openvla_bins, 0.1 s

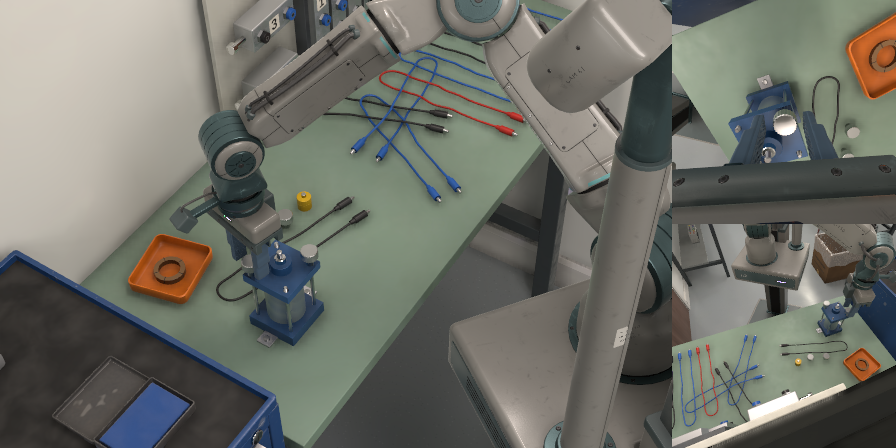R -121 51 1576, 5 67 74, -67 -52 52, 39. Base. Camera 1336, -5 -67 -74

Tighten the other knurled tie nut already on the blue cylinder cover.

128 128 128 129 142 142 91 128 128 128
